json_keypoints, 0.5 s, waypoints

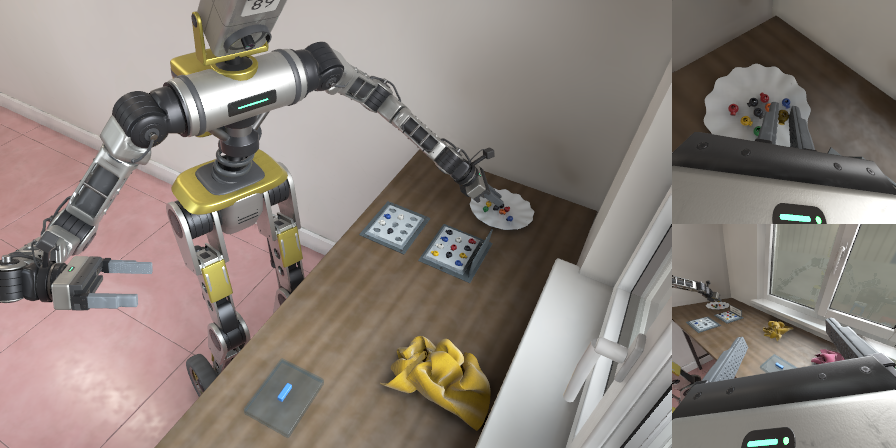R 355 -376 1094, 54 84 -7, 80 -48 36, 110. L 359 643 816, 48 63 -61, 79 -61 0, 16. Base. Camera 1053 -510 1821, -58 47 -67, 60 80 4
{"right": {"points": [290.6, -477.0, 1102.8, 303.0, -344.8, 1071.3, 407.1, -407.4, 1117.5]}, "left": {"points": [301.5, 567.9, 890.0, 373.5, 632.0, 816.2, 344.9, 654.0, 816.3]}, "base": [0.0, 0.0, 0.000]}

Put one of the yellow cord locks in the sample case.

{"right": {"points": [290.5, -476.9, 1102.8, 302.9, -344.7, 1071.4, 407.0, -407.4, 1117.6]}, "left": {"points": [208.7, 410.1, 890.8, 290.3, 460.4, 817.1, 270.6, 483.3, 817.1]}, "base": [-0.3, 0.1, 0.000]}
